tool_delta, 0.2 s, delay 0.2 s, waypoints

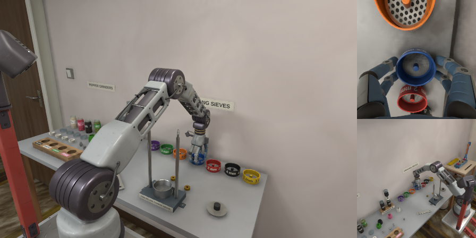R 126 571 1016, -1 100 0, 56 1 83, 76, tips 19 -45 146, 18 47 147, -18 46 146, -18 -46 147. Base. Camera 599, 1 32 95, 100 -3 0

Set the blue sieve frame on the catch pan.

R500500494499500501477t500516498i500477497m500477497r500523497 B500500500
